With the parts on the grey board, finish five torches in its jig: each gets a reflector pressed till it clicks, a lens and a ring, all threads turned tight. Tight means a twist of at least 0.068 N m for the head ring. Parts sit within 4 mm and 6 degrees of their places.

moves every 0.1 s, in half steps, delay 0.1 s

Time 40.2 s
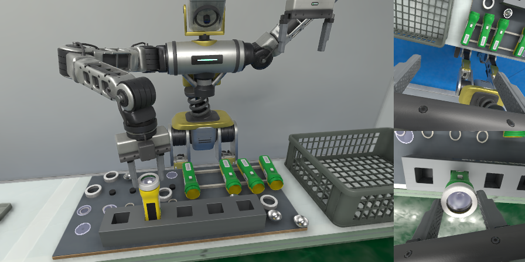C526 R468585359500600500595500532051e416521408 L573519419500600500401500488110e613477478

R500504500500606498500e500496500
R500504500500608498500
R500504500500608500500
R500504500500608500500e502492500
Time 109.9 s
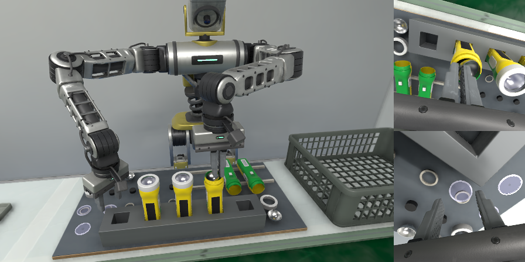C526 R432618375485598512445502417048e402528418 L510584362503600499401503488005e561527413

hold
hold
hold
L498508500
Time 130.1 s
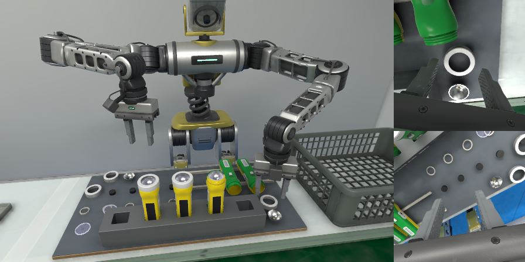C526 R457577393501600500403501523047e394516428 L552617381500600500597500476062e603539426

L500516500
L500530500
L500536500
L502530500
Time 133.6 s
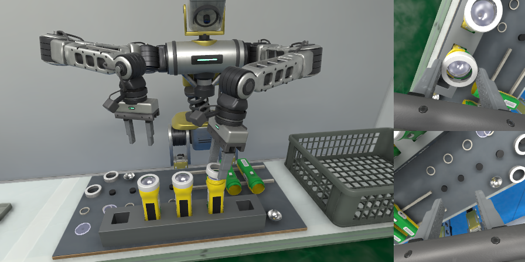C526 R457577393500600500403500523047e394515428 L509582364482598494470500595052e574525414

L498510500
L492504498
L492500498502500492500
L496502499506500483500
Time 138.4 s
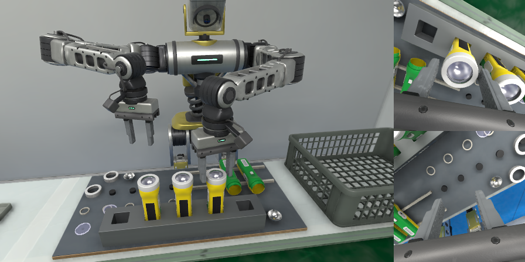C526 R457577393500600500403500523047e394515428 L509587364500600500409500458060e562529412

L500500500500400500500
L500500500500400500500
L500500500500400500500
L500500500500400500500
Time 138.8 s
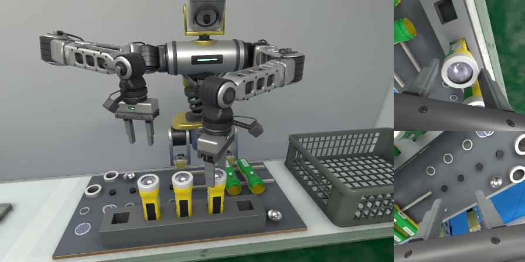C526 R457577393500600500403500523047e394515428 L509587364500600500463500407060e562529412

L500500500500400500500
L500500500500412500490
L500500500500482500500
L500500500500556500500
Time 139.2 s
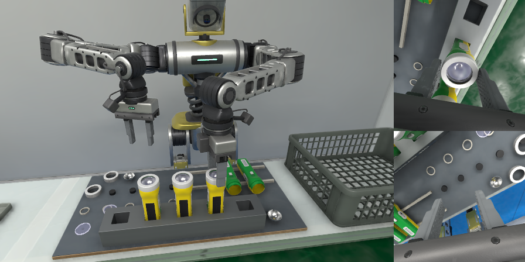C526 R457577393500600500403500523047e394515428 L509587364500600500526500404054e562529412

L500500500500590500500
L500500500500598500500
L500500500500598500500
L500500500500598500500
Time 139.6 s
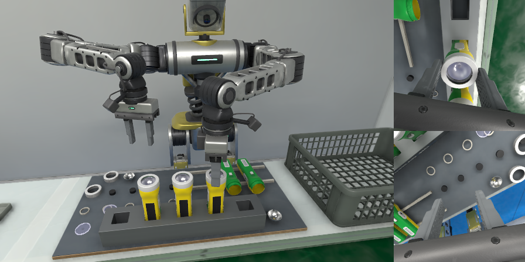C526 R457577393500600500403500523047e394515428 L509587364500600500478501402051e562529412

L500500500500596500500
L500500500500596502500
L500500500500598502500
L500500500500598500500
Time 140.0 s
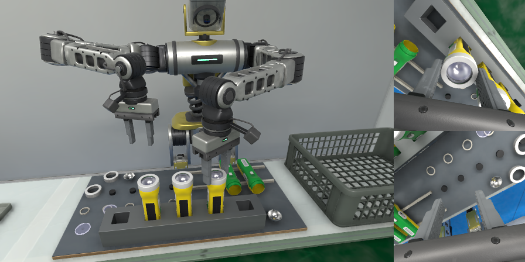C526 R457577393500600500403500523047e394515428 L509587364500600500419500442051e562529412

L500500502500598500500
L500500502500596500500
L501500504502598499500
L501500504500594498500
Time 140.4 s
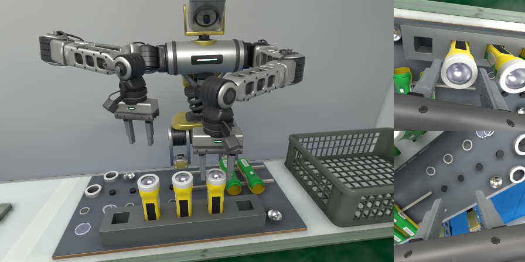C526 R457578393500600500403500523047e394515428 L509587363500600500400500501052e562529412

L501500502500562500500
L502500500500526500497
hold
L500500500
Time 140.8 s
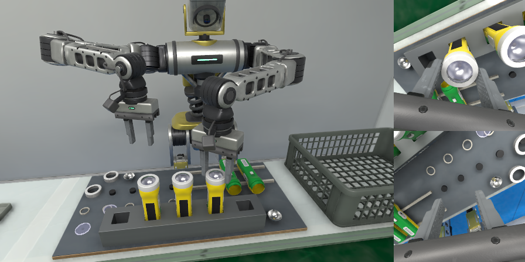C526 R457577393500600500403500523047e394515428 L509587364500600500413500550052e563530412

hold
hold
L500500500500506500508
hold
hold
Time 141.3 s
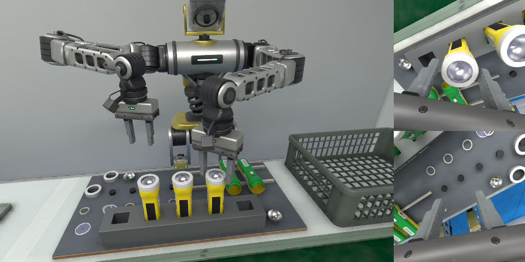C526 R457577393500600500403500523047e394515428 L509587364500600500414500551060e562530412

hold
hold
hold
L500476500502498500500
L500454502506494499500
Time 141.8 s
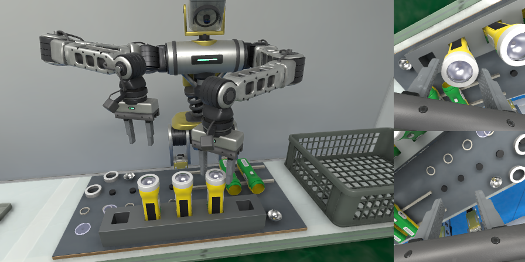C526 R457577393500600500403500523047e394515428 L509587364500600500415500552060e563530412

L499450506518482500500
L501462513534468502490
L512484527541462501500
L526506545539462499500
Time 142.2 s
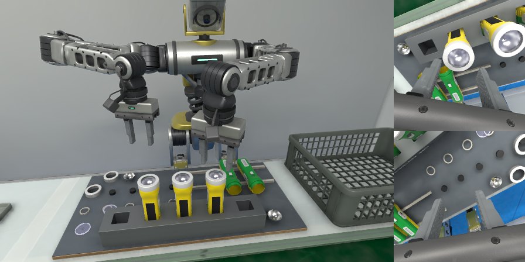C526 R457577393500600500403500523047e394515428 L509578365498599514408493540050e556526413

L545534564533468498500
L556556577528476496500
L560568584526478494500
L562568586526478494500
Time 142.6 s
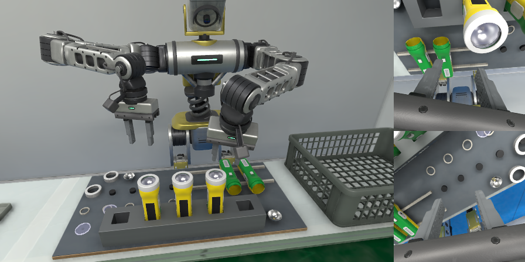C526 R457577393500600500403500523047e394515428 L518584378494592538402487514050e567533413

L562568586526480494500
L562568586527480492500
L560568586527482490500e566538532
L557562581527482492500
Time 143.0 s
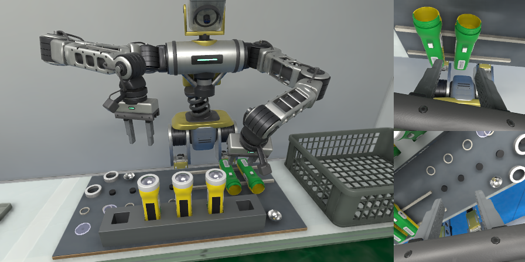C526 R457577393500600500403500523047e394515428 L531599397491584554400492496050e586544418

L547548564522486493500
L531534544514492495500
L515518522507496497500
hold
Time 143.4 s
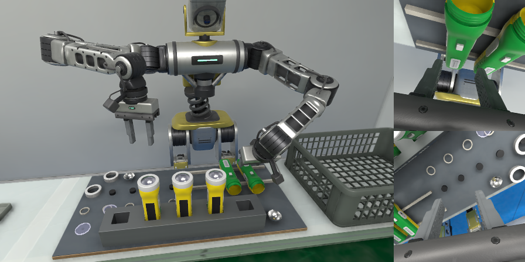C526 R457577393500600500403500523047e394516428 L541609411489575565401499485050e597550424

hold
L500500500
L500504500
L500524500
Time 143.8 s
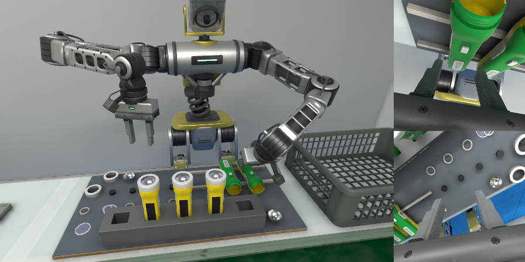C526 R457577393500600500403500523047e394516428 L542610412489574566401500484050e597551425

L500548500
L500558500500498498500
L500552500
L500532502500500500500
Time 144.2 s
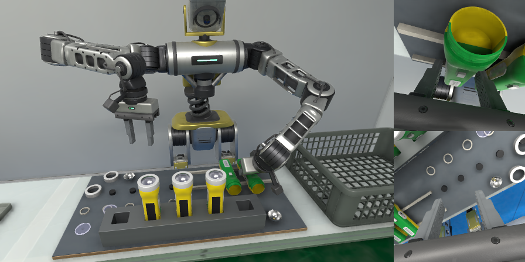C526 R457577393500600500403500523047e394516428 L542620412489574566401500483050e595555425

hold
hold
L500500498500500500484
L500500498
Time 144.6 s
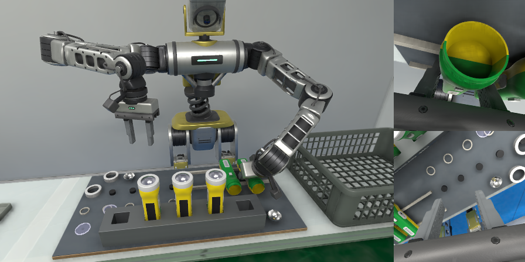C526 R457577393500600500403500523047e394516428 L542623412489574566401500483050e594557425

hold
hold
L500500500500500500494
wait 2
L498472500498500500500
L497448493494500499500
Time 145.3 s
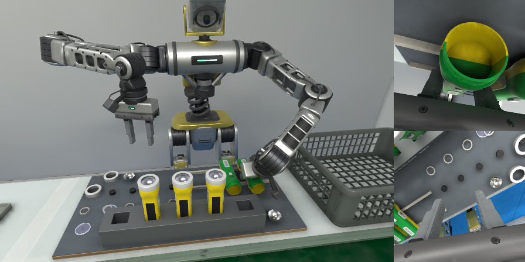C526 R457577393500600500403500523047e394516428 L542622412489574566401500483038e594557425

L494444474476500498500
L490452456460500495500
L486456445450502494500
L487460443446502494500
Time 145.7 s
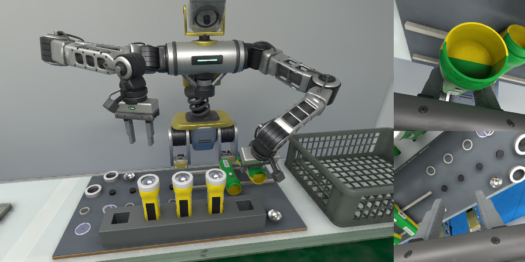C526 R457577393500600500403500523047e394516428 L540611405491587548401499484038e598549425

L487458442446500494500
L487458442446500494500e509456498
L485456441447502492500e505458497
L485456441447502492500e501462496
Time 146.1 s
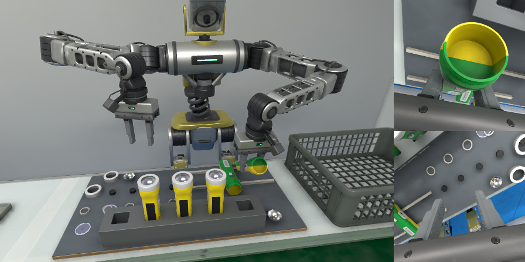C526 R457577393500600500403500523047e394515428 L537602392496600509401498485038e601540424

L485456441447500492500
L487458442447502492500
L487466442447502492500
L485474439447500492500
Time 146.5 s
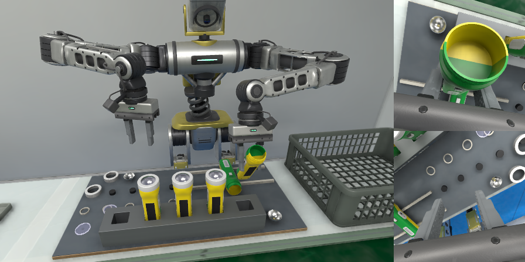C526 R457577393500600500403500523047e394515428 L534593379503595468401499487038e600532423

L486488437447500492500
L485498439447502492500
L487508452456502494500
L490510465468502495500
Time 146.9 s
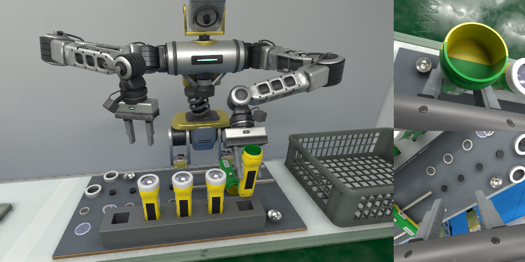C526 R457577393500600500403500523047e394515428 L531591367507578437401499488038e596533421

L494506480482500496500
L499502494494500499500
hold
hold
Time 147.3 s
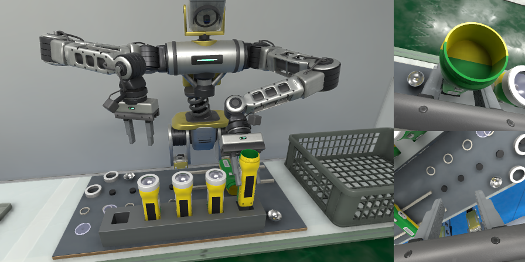C526 R457577393500600500403500523047e394515428 L530592362508567426401500489038e593536420

L500508500
L500516500
L500520502
L500518502
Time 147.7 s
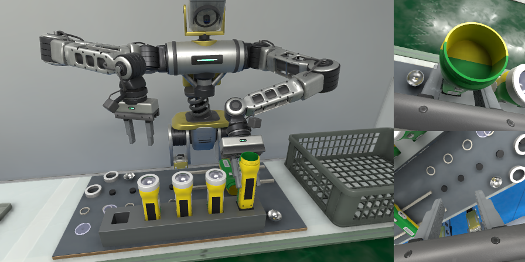C526 R457577393500600500403500523047e394515428 L530594362508567426401500489038e593537420

hold
L500502500
hold
hold
L500518500
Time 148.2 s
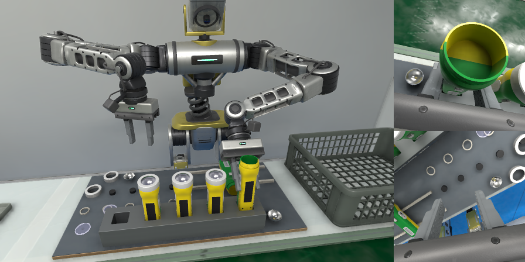C526 R457577393500600500403500523047e394515428 L530596363508567426401500489038e592538420

L500538500
L500546500
L500540500
L500524502
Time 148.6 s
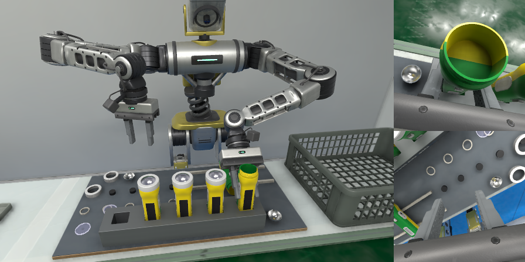C526 R457577393500600500403500523047e394515428 L530604362508567426401500489038e591542420

L500508502500500500513
hold
hold
hold
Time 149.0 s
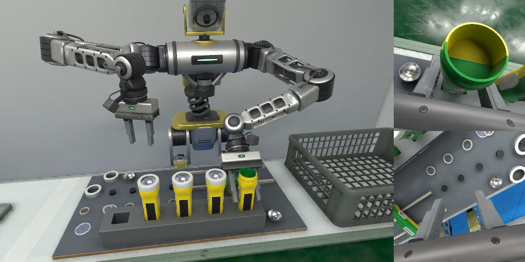C526 R457577393500600500403500523047e394515428 L530606363508567426401500489051e591544420

hold
hold
hold
R488520491501484502500 L497486520
R474542481505464505500 L496472542500498502500
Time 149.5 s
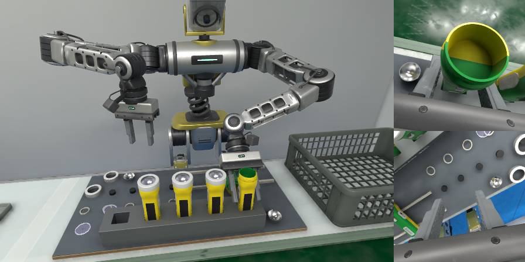C526 R457577393500600500403500523047e394515428 L530606363508567426401500489051e591544420

R460566470507444506500 L493458558503494507500
R449584461509428506500 L492448568507488514500
R442594460511418507500e510528484 L491432576514474528500
R442594458513416505500e515528479 L492420578520458539496
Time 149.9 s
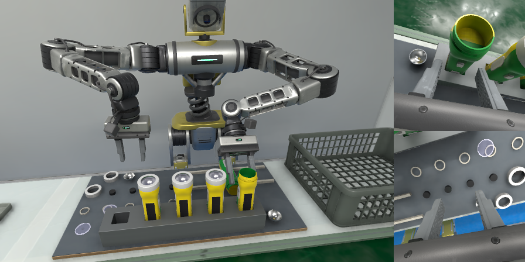C526 R449591387495600505401496484047e394521426 L529598375508569428401495484051e594541421

R444592458516418504500e523530472 L502424562523450544500
R446588461516422504500e525530473 L516438537525446543500
R456570467512438503500 L536460494525444541500
R471548477508456500500 L553478457524442538500
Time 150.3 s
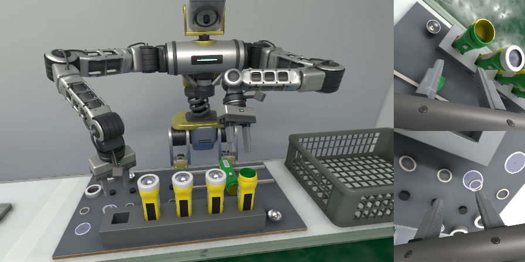C526 R436611378487599511429499430047e399527420 L529582388507582443418472450047e598538422

R486524489504476499500 L565494431525442535500
L570506420526442531500
L564524427525440526500
R500500500 L553544439525438524500
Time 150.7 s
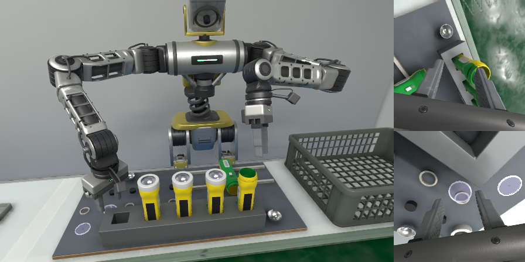C526 R432618375485598513445502417047e401531418 L542580375504593463457468415047e604540427

L534570459524436520500
L522592476525436516500
L510608492525438514500
L501612502524440510500
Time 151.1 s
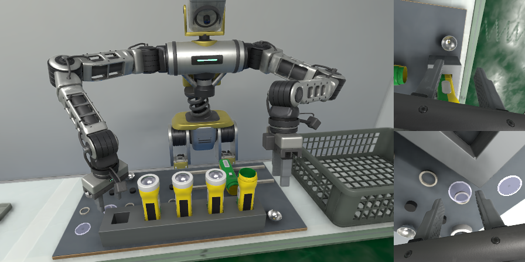C526 R432618375485598512445502417047e401531418 L551594365502599484507484402047e600546425

L499594506519452505500
L499566506512466503500
L499532504506482501500
L502510500
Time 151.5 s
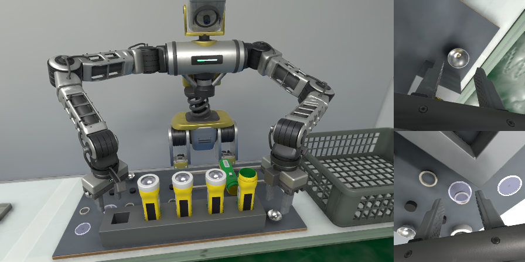C526 R432618375485598512444502417047e401531418 L551614365500600499543499410047e593555424

hold
hold
L500498500
hold
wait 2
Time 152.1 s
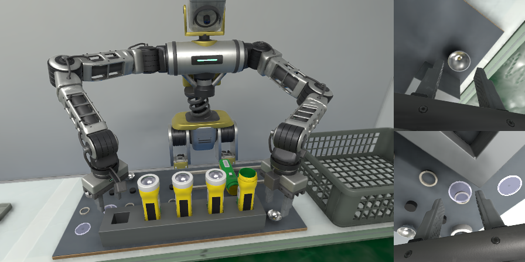C526 R432618375485598512444502417047e401531418 L551615366500600500545500411047e593556424

hold
L500514500
L500530500
L498536501
L498532501
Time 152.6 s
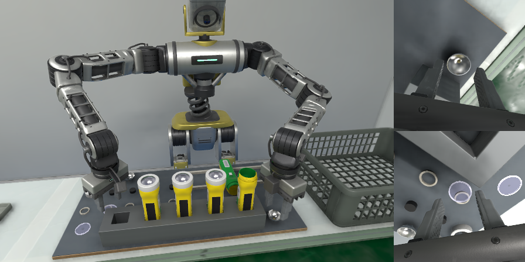C526 R432618375485598512444502417047e401531418 L551619366500600500545500411047e592557425

L500518500
hold
L500500500
L500500500500500500489
hold
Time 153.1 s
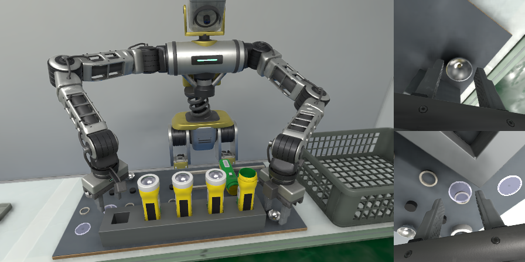C526 R432618375485598512444502417047e401531418 L551622366500600500545500411047e591559425

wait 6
L500502500
hold
hold
L498476500
L494444501
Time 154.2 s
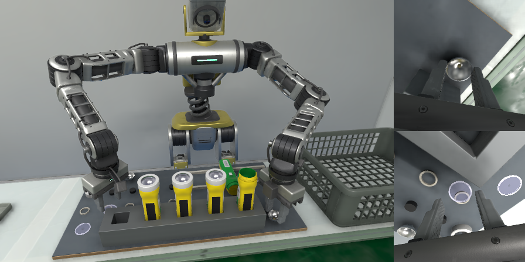C526 R432618375485598512444502417047e401531418 L551622366500600500545500411038e591559425

L486410499
L477390501
L473378500
L471378499
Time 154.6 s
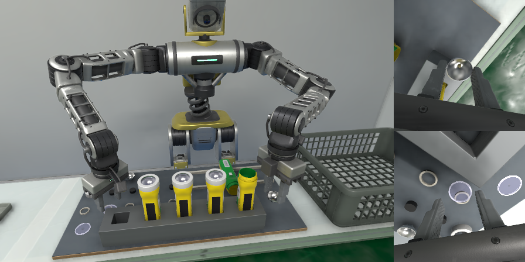C526 R432618375485598512444502417047e401531418 L548602366500600500545500411038e593551423

L469382501
L465396502
L453434499e466452480
L445476499
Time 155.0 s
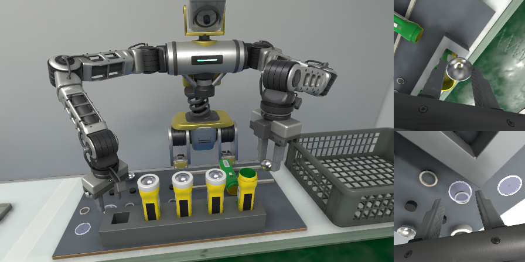C526 R432618375485598512444502417047e401531418 L540578366500600500545500411038e589540418

L447510500
L457524500
L477520501
L492508500
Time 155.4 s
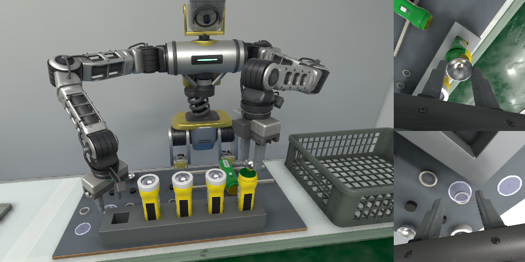C526 R432618375485598512444502417047e401530418 L530579366500600500545500411038e581537415

hold
hold
L502510500
L502520500
L500526500
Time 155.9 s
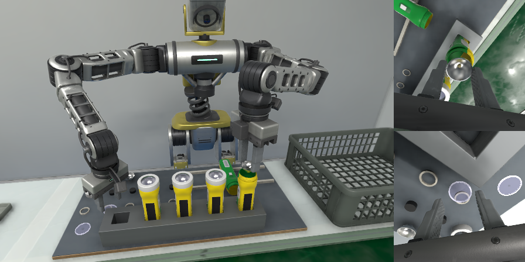C526 R432618375485598512444502417047e401530418 L529580366500600500545500411038e581538415

L499522498
L498514500
L500506500500500500504
hold
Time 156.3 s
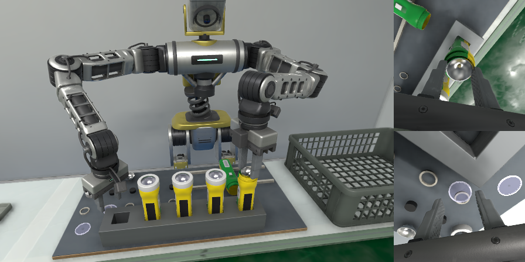C526 R432618375485598512444502417047e401530418 L529585366500600500545500411038e581540416

hold
hold
L500500500
L500496500
L500494500
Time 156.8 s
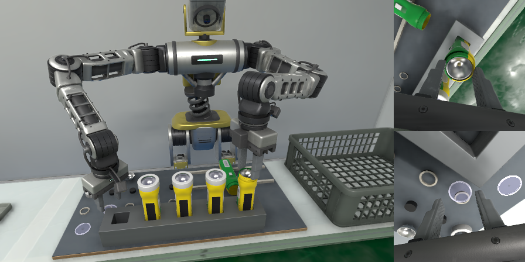C526 R432618375485598512444502417047e401530418 L529585366500600500545500411042e581540416

L500494500
hold
hold
hold
L500500500500500500465
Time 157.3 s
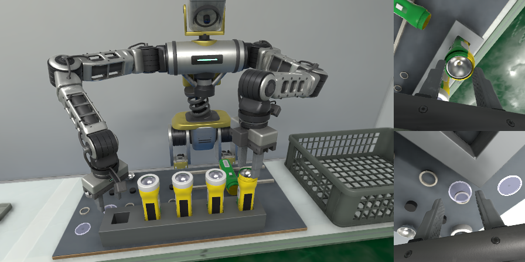C526 R432618375485598512444502417047e401530418 L529584366500600500545500411042e581540416

hold
hold
hold
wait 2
L500506500
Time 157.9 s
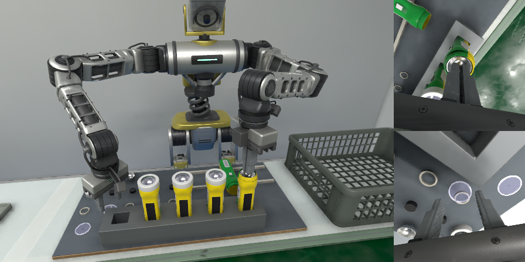C526 R432618375485598512444502417047e401530418 L529584366500600500545500411003e581540416

L500520500
L500528500
L500530500
L500524500
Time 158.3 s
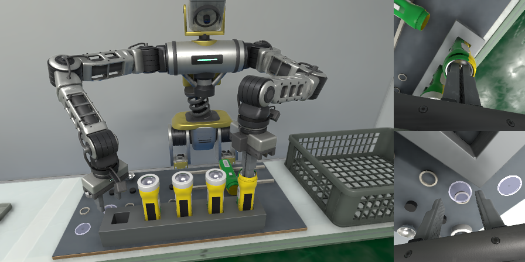C526 R432618375485598512444502417047e401530418 L529587366500600500545500411003e581541416

L500524500
L500518500
L500506500
L500498500
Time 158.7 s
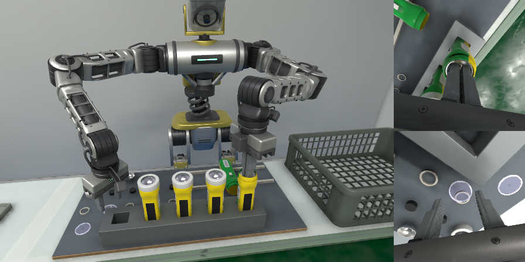C526 R432618375485598512444502417047e401530418 L529588366500600500545500411003e581541416

hold
R500498500 L500488500500500500495
L500472500
L500468500
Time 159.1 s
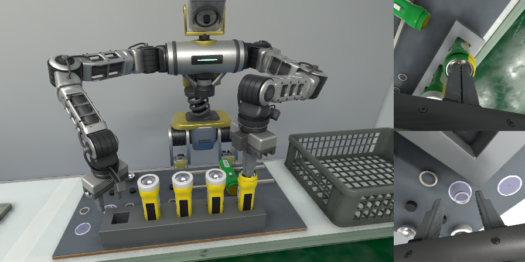C526 R432618375485598512444502417047e401530418 L529586366500600500545500411000e581541416

hold
hold
L500500500
hold
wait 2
